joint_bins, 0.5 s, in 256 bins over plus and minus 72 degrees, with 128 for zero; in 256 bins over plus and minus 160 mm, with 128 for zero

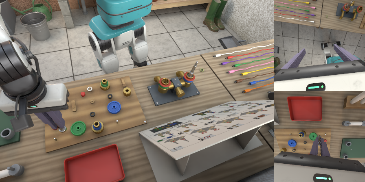R joints 112 63 -117 67 -79 87 -154, 497 -525 961, 0 -1 -100, -42 -91 1, 10. L joints 144 50 -106 108 131 -105 59, 342 228 1179, 0 0 -100, 0 -100 0, 128. Torso joints 355. Base. Camera 771 -459 1429, -43 36 -83, 57 82 6

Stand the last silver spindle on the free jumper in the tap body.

130 118 135 149 130 131 155 0 128 128 128 128 128 128 128 255 128 128 128 128
